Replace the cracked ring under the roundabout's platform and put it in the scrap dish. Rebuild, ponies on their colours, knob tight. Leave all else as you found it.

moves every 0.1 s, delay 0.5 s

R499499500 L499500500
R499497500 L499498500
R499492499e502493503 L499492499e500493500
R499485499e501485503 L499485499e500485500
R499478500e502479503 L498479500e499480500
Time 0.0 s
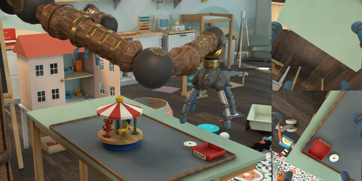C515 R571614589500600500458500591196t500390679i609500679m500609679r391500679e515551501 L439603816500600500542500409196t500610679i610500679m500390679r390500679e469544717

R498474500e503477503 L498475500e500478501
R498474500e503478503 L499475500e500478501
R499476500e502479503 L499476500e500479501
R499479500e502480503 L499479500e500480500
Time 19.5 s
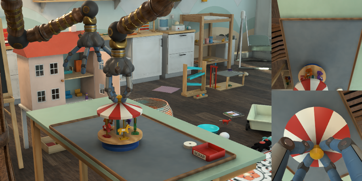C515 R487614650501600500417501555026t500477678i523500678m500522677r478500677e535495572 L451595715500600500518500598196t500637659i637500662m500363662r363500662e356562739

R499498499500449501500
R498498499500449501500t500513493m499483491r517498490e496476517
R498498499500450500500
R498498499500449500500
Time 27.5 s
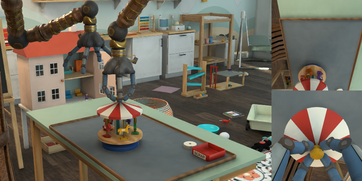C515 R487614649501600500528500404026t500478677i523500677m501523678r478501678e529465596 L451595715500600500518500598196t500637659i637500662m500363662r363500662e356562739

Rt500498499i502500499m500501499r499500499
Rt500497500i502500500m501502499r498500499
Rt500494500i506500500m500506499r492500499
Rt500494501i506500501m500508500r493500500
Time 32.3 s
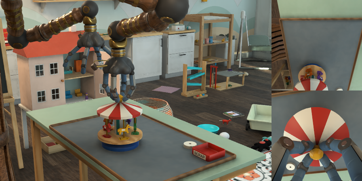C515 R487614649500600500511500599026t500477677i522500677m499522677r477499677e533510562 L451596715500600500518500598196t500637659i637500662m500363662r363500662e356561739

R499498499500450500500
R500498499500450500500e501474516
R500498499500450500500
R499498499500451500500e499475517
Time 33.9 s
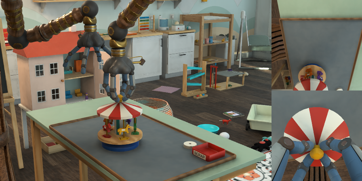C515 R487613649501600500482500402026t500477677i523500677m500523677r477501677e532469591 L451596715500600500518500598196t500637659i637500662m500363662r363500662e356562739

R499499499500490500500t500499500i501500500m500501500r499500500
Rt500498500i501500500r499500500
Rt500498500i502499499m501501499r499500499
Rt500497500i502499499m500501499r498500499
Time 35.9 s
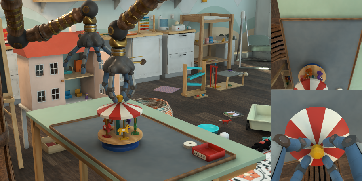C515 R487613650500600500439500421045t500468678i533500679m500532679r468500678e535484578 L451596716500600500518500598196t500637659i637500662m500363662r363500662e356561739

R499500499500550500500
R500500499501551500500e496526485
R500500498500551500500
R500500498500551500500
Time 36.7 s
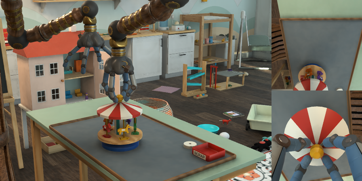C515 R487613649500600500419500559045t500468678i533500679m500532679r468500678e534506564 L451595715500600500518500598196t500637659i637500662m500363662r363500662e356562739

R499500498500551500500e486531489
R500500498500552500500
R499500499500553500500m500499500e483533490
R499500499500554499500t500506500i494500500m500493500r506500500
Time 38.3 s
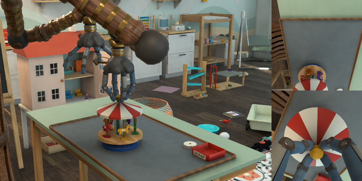C515 R487613649500600500593500537030t500476679i524500679m500525678r475500679e516545550 L451596715500600500518500598196t500637659i637500662m500363662r363500662e356562739

R499499499500446500500t500511494i485500492m500483491r516500491e522463510
R499499499500447500500t500513493i482500490m500480489r519500489
R500498499500448500500
R500498499500448501500e515466512
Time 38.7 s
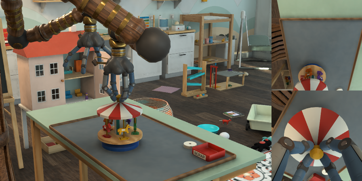C515 R487613650500600500579500561026t500477678i522500677m500523678r476499678e520539551 L451595715500600500518500598196t500637659i637500662m500363662r363500662e356561739

R500498499500448501500
R500498499500449500500
R500498499500449500500e509469515
R500498499500448500500
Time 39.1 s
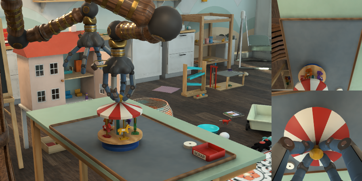C515 R487613649501600500509500600026t500477678i522500677m500522678r477499677e528524556 L451596715500600500518500598196t500637659i637500662m500363662r363500662e356562739

R500498499500448500500
R499498499500449500500e505471517
R499499499500450500500
R500498500500450500500i483499491r518500490
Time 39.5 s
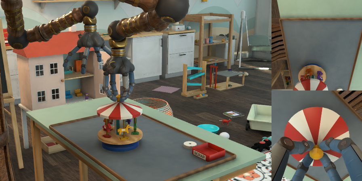C515 R487613649500600500436500577026t500477678i522499677m500522678r477499677e533510562 L451595715500600500518500598196t500637659i637500662m500363662r363500662e356562739

R500498499500450500500e501474517
R499499499500451500500
R499498500500451500500
R499498500500451500500e499477516
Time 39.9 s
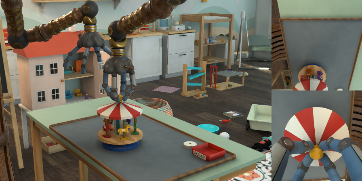C515 R487613649500600500400500508026t500477678i522499677m500522678r477499677e535498569 L451596715500600500518500598196t500637659i637500662m500363662r363500662e356562739

R500499499500451500500
R499499499500451500500e498479516
R499499499500451500500m498480489r517498491
R499499499500451500500e496479516
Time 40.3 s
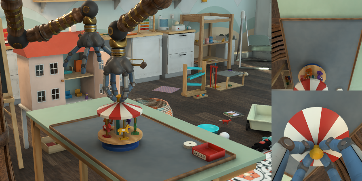C515 R487613649500600500422500437025t500477678i522499677m501522678r477500677e535487577 L451596715500600500518500598196t500637659i637500662m500363662r363500662e356562739

R499499499500451500500
R499499499500456500500
R499497499500472501500
R499496499500488501500
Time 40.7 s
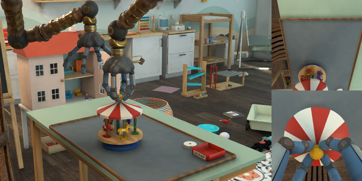C515 R487613649501600500486500401025t500477678i522499677m501522678r477500677e534477584 L451596715500600500518500598196t500637659i637500662m500363662r363500662e356562739

hold
hold
R499492499e499491501
R501485496e500487495
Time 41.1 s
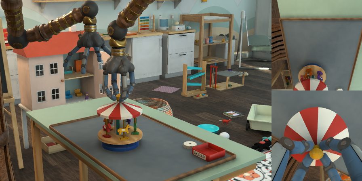C515 R487613649500600500546500411025t500477678i522499677m500522678r477499677e532470590 L451596715500600500518500598196t500637659i637500662m500363662r363500662e356561739

R509486483500503500500e504485481
R520490469500508500500e507488466
R526495460500516500500e509491455
R528499455500523500500e508496450 L501499497t500497503i497500502m500503502r503500502
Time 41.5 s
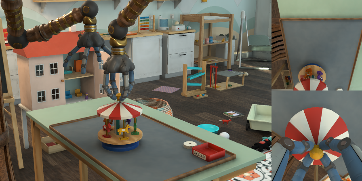C515 R487611650500600500549500413025t500477678i522499677m500522678r477499677e532468590 L451596715500600500518500598196t500637659i637500662m500363662r363500662e356561739

R529500455500530500500e506497447 L503501494t500491508i490500505m500510505r510500505e505493509
R529500456500535500500i483501491m498480488r517498491e503499445 L505504488t500488510i487500508m500513508r513500508e510486517
R529500456500537500500e500500444 L510507478t500490508i488500507m500512507r512500507e520484520
R528500456500537500500e497501445 L515510468t500490507i490500507m500510507r510500507e531483521
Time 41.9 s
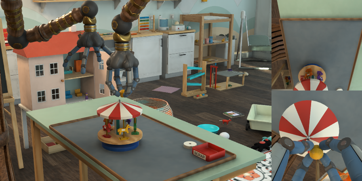C515 R494606639500600500537500407025t500477678i522499677m500522678r477499677e535463576 L451596715500600500518500598196t500637659i637500662m500363662r363500662e356562739

R528504456500537500500e495504448 L519512461t500491507i494500504m500506504r506500504e541479522
R528510457500537500500 L521513458t500493505i495500503m500505503r505500503e549476522
R523523464500536500500 L522514458499500500500t500498501i495500503m500505503r505500503e555474519
R517536473499536499500i484500492 L522514458i497500502m500503502r503500502e554484508
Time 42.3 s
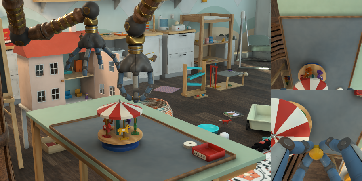C515 R508606619500600500486500401025t500477678i522499677m500521677r477498677e536462552 L454598710500600500518500598196t500625669i625500669m500375669r375500669e361557745

R510545484499537499500 L522513458t500493502i486500506m500514506r514500506e547502491
R505549491500537499500 L521513459t500501500i499500501m500501501r501500501
R502551495500536499500 L520514459t500494502i489500504m500511504r511500504
R501551496500536499500 L520514458t500501500i504500498m500496498r496500498
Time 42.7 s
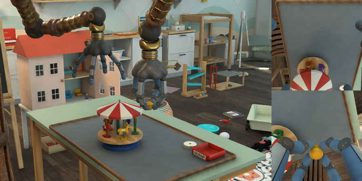C515 R520612602499600501435500424025t500477678i522499677m500521677r477498677e534467529 L463604693500600501518499598196t500616675i618500674m500382674r382500674e382547755

R501549496500533499500 L521514458t500502500i505500498m500495498r495500498
R502544496500528499500 L521514459t500504499
R501532498500519499500t500514492i484499491m500480489e483543490 L519513462
R500519500500512499500e483536489 L517511466
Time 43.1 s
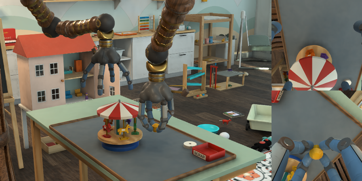C515 R524633596499600500404499471025t500477678i522499678m500521677r477498677e531491521 L473610674499600500518500598196t500614676i611500677m500389677r389500677e401551748

R499508500e489521492 L512508475
R498501500500501499500e496508498 L507505486
R498499501e500501501 L503501495
hold
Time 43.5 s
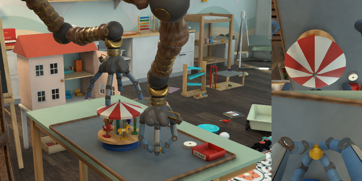C515 R525652594499600500401499513025t500477678i522499678m500521677r477498677e524513516 L483616656499600500518500598196t500616676i615500676m500385676r385500676e417556735

hold
hold
hold
hold
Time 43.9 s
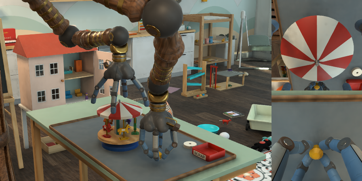C515 R525655594500600500402500518025t500476678i522498677m500521677r477498677e521519513 L487619648499600500518500598196t500616675i616500676m500384676r384500676e422558729

R499499501 L498500501
R499498502 L498500502
hold
R498499501
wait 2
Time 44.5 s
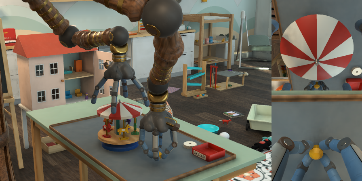C515 R525655594500600500402500518025t500476678i522498677m500521677r477498677e521519513 L487619648500600500518500598196t500616675i616500676m500384676r384500676e422558729

R499503500e497507500 L498503501t500497501i498500501m500502501r502500501
R499508501e492515498 L498507501
R499513501e489521497 L498512501t500498501
R499515500e491519500 L499516500
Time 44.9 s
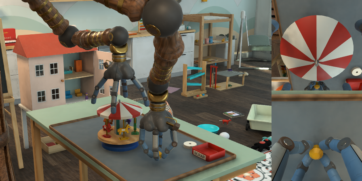C515 R525655595500600500402500518025t500476678i522498677m500521677r477498677e521519514 L487619649500600500518500598196t500616675i616500676m500384676r384500676e422558729

R499513500 L499514500
R499509500t500511494i488499494m499485492r513498494 L499509500i498500501m500502501r502500501
R498505501t500504498i496500498m500495497r504499498 L498504501t500494502i492500502m500508502r508500502
Rt500499500i501500500m500501500r499500500 Lt500489502i489500502m500511502r511500502
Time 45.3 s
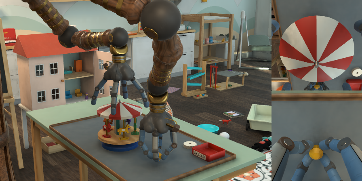C515 R525657595500600500402500518025t500476678i522498677m500521677r477498677e518524512 L487621649500600500518500598196t500613676i614500676m500386676r386500676e421559729

Rt500499500i501500500m500501500 Lt500490502
Rt500498500i501500500m500502500r498500500 Lt500495501i498500501m500507501r507500501
Rt500498500i502500500m500502500r498500500 Lt500503500i492500502m500506502r507500502
Rt500494500i507500500m500507500r494500500 Lt500496503i481501505m500516505r516500505
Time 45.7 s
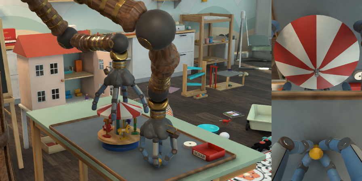C515 R525663595500600500402500518026t500476678i522498678m500521677r477498677e517528513 L487627649500600500518500598196t500613677i613500677m500387677r387500677e420560729

Rt500486501i513501501m500513501r488501501 Lt500488504i472500505m500525505r525500505
R499497500t500479500i517501501m500518501r483501501 Lt500486504i472500505m500525504r527499505
R499496500t500474500i519501501m500520501r481501501 Li472499505m500524504
R499495500t500480500i519501501m500520501r481501501
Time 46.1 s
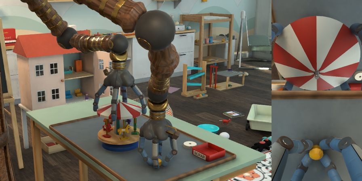C515 R525663595500600500402500518030t500474678i524498678m500524677r475498678e517528513 L487627649500600500518500598191t500606678i607500678m500395678r396500678e420560729

R499493501t500486500i519501500m500519500r481501500 L499495501r526500504
R499491501t500488501i519501500m500519500r481501500 L499488501
R499489500t500487501i519500500m500519500r481500500 L499478500
R499487500t500484500i519500500m500519500r481500500 L499469500
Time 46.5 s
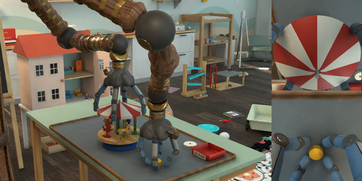C515 R525662595500600500402500518062t500456678i538499679m500538678r461499678e517527513 L487627649500600500518500598189t500607679i604501679m500398679r397501679e420560729

R499486500t500483500i518500500m500518500r481500500 L499463501e514486506
R498485500t500483500i518500500m500518500r482500500 L497463503e520473516
R499483500t500483500i518500500m500518500r482500500 L487473513e512465529
R499483501t500487500i518500500m500518500r482500500 L476484526i472501505m500523504e491471535
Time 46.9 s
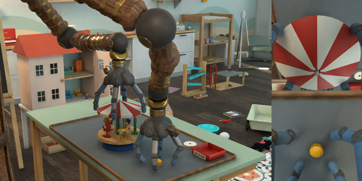C515 R525660595500600500402500518107t500436679i562500679m500562679r438500679e517525512 L487623649500600500518500598189t500607679i604501679m500398680r397501679e421559729

R499484501499500499500t500489499i512500499r488500499 L467493535e469484534
R498486501 L463499538
R496491505 L462502539
R492497510499500500500t500499500 L463502538
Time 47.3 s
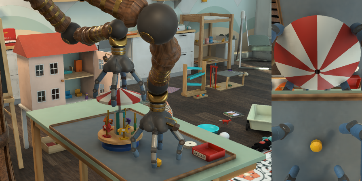C515 R524653595500600500402500518151t500414679i584500680m500585679r415500679e518521510 L486608650500600500518500598189t500607679i604501679m500398680r397501679e426549737

R490501514 L464501538
R490502514 L464501539
R490501514 L463502539
R489500514 L463503538r527501505
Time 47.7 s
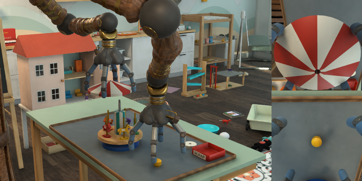C515 R525647595501600499402501518179t500401678i599500679m500599679r401500679e519518509 L472606665501600500518500598189t500607679i604501679m500398680r397501679e408543751

R489500514 L465508536
R489501513 L468516532e451487506
R490501513 L478530523e461504495
R491501512 L488543512e478514490
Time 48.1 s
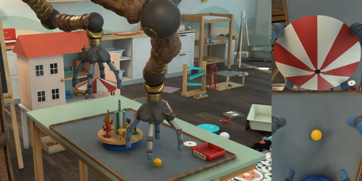C515 R521648601501600498402501518180t500400679i599500679m500599679r400500679e521521514 L456607682501600500518500598189t500607679i604501679m500398680r397501679e385536762

R493501510 L495549504e494518489
R494501509 L498550500e501519489
R494500508 L499550499e504519489
R494500507 L499549499e504519488
